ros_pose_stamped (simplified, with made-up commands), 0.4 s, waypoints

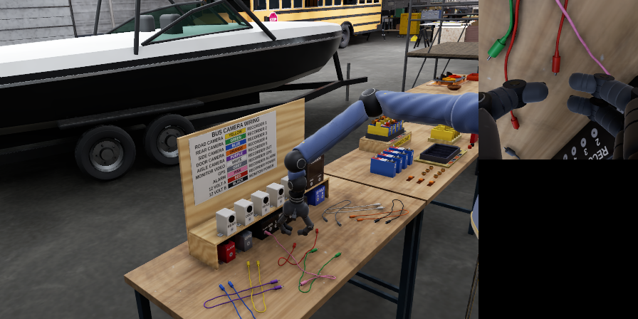R 765 -440 64, 6 -14 -99, 100 -3 7, 23, tips 0 -23 159, 15 21 160, -15 22 160. Base. Camera 553 1134 1012, 26 -90 -35, -97 -26 -5
pose: {position: {x: 0.7655, y: -0.4401, z: 0.0642}, orientation: {x: 0.716, y: 0.693, z: -0.027, w: 0.074}}
gripper: {position: 0.0225}
thumb: {thumb_x: 0.0000, thumb_y: -0.0234, thumb_z: 0.1590}
index: {index_x: 0.0152, index_y: 0.0213, index_z: 0.1602}
middle: {middle_x: -0.0152, middle_y: 0.0219, middle_z: 0.1602}
base: {forward: 0.0000, left: 0.0000, turn_left: 0.000}

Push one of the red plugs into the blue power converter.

pose: {position: {x: 0.7671, y: -0.4235, z: 0.0262}, orientation: {x: 0.719, y: 0.691, z: -0.028, w: 0.072}}
gripper: {position: 0.0229}
thumb: {thumb_x: 0.0000, thumb_y: -0.0233, thumb_z: 0.1590}
index: {index_x: 0.0152, index_y: 0.0218, index_z: 0.1603}
middle: {middle_x: -0.0152, middle_y: 0.0222, middle_z: 0.1601}
